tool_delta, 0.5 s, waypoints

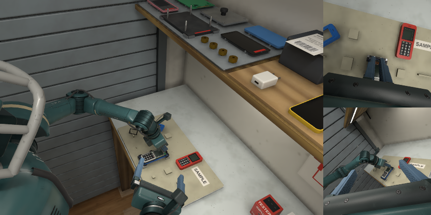R 11 554 372, 10 19 98, 90 39 -17, 110. L 27 774 642, 37 91 18, 44 0 -90, 11. Base. Camera 832, 2 65 76, 100 -2 0

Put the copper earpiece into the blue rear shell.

R500500500 L500502506500500500498 B500500500
